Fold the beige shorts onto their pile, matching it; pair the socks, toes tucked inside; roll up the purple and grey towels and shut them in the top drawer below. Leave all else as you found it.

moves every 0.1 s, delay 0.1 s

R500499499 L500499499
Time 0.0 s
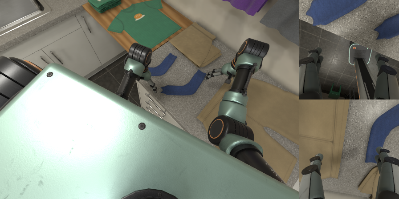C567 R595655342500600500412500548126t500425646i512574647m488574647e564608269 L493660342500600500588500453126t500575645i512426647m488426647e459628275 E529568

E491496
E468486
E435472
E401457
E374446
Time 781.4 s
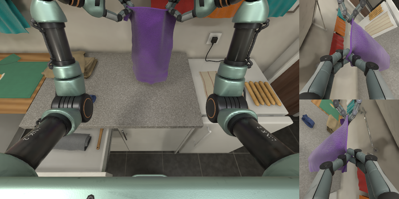C555 R520550382427543554499421561000t500496645i512502646m488505647e563593310 L483550382572543555500579438000t500505646i512495647m488496647e441593309 E500556

hold
hold
R501500499
R501504499 L499504498500500500500
R502509498 L499510498
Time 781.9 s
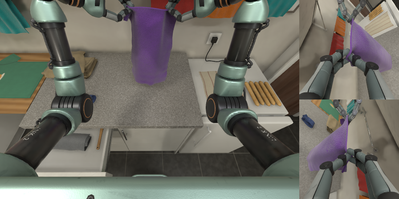C555 R520550382427543554499421561000t500496645i512502646m488505647e563594309 L483550382572543555500579438000t500505646i512495647m488496647e441594308 E500556

R502516498499501499500 L499516498499499501500
R501521498498501499500 L499520498
R501523498498501499500 L499522497498499501500
R501522497499502499500 L499522497
R501522497499502499500 L499522496499499500500
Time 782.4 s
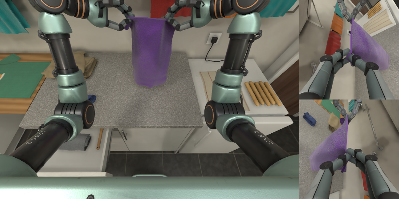C555 R521560382429545554499422563000t500496645i512502646m488505647e563600305 L483560381570545555500577437000t500505646i512495647m488496647e442600304 E500556

R501523496499501499500 L499523495499499500500
R501522495498500499500 L499521494498499500500
R502522493 L500521493
R502521490498501500500 L500520490498500500500
R501519488497501500500 L500519488497500500500
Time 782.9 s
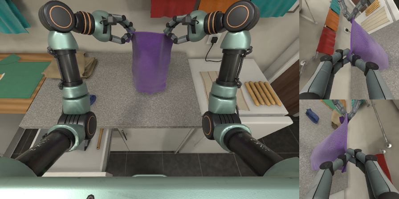C555 R521572379430547554499424565000t500496645i512502646m488505647e562608298 L483572379569547555501576435000t500505646i512495647m488496647e443608297 E500556

R501518486 L499519486497500500500
R501518485498500500500 L499518485498500500500
R501518484498500500500 L499518484498500500500
R501517484498500500500 L500517484498501500500
R501518483497499500500 L500517483497501500500
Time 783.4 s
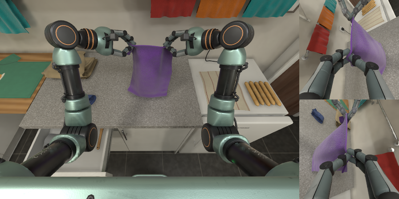C555 R521582373430549552500427568000t500496645i512502646m488505647e562615290 L483582372569549554501573432000t500504646i512495647m488496647e443614289 E500556

R501517483497499500500 L499517483
R502516483498499500500 L499516483497501499500
R501516483498499500500 L500516482
R501516482497499501500 L500514481497501499500
R501515481497499501500 L499514481497501499500
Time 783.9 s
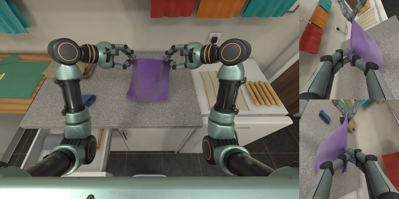C555 R521591364429550549499430571000t500496645i512503646m488505647e563620281 L483591364570551551501570429000t500504646i512495647m488496647e442620280 E500556

R502514481 L499514481497501499500
R502512481498499501500 L499513481498501499500
R501509484 L499509484498501499500
R501507488498500500500 L500506488
L500503493499501499500
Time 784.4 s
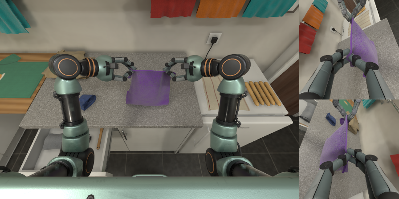C555 R521597356428551546499432573000t500496645i512503646m488505647e565624273 L483597356571552548501567426000t500504646i512495647m488496647e441624272 E500556

R501501497
R501500499
L499499499
hold
hold
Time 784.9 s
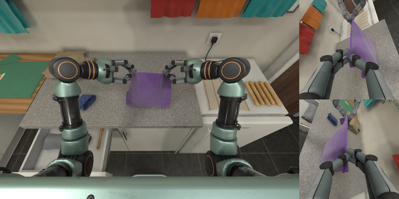C555 R521598355428552546499433574000t500496645i512503646m488505647e565624272 L483598355572552547500567426000t500504646i512495647m488496647e440624271 E500556

hold
hold
hold
hold
hold
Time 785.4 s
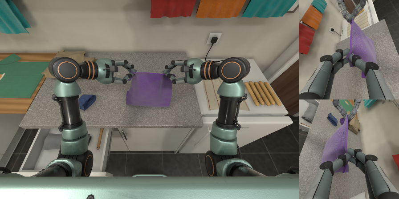C555 R521598355428552546499433574000t500496645i512503646m488505647e565624272 L483598355572552547500567426000t500504646i512495647m488496647e440624271 E500556

hold
hold
hold
hold
hold
